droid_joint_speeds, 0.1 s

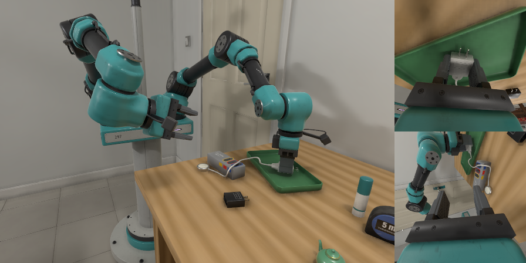R joints -5 59 55 51 75 -29, 761 -29 191, -8 93 -37, 25 -34 -91, 52. L joints 1 61 65 -24 57 58, 790 292 30, 0 0 -100, 71 -71 0, 40. Camera 1285 -228 351, -88 38 -30, 40 92 0

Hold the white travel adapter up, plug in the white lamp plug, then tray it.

[0.00, 0.01, -0.01, 0.00, 0.00, 0.01, 0.45, 0.01, 0.04, -0.02, -0.01, -0.02, 0.00, 0.68]
